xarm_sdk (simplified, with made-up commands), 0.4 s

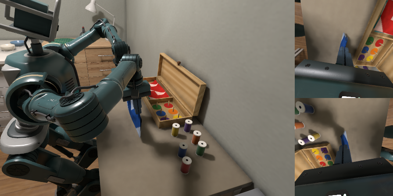R 392 -228 949, 14 0 -99, -99 -2 -14, 2. L 385 -39 948, 14 0 -99, 99 1 14, 2. Base. Camera 232 -790 1354, 29 81 -51, 95 -30 5
right.set_servo_cartesian([391.6, -227.8, 948.9, -172.2, -0.1, -88.8])
right.set_gripper_position(14)
left.set_servo_cartesian([384.5, -38.8, 948.3, 172.1, -0.1, 90.5])
left.set_gripper_position(14)
base.move(0.0, 0.0, 0.0)

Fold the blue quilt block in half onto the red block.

right.set_servo_cartesian([391.7, -228.4, 948.9, -172.1, -0.1, -88.8])
right.set_gripper_position(1)
left.set_servo_cartesian([384.4, -39.0, 948.3, 172.1, -0.1, 90.5])
left.set_gripper_position(0)
base.move(1.7, 37.3, 0.1)
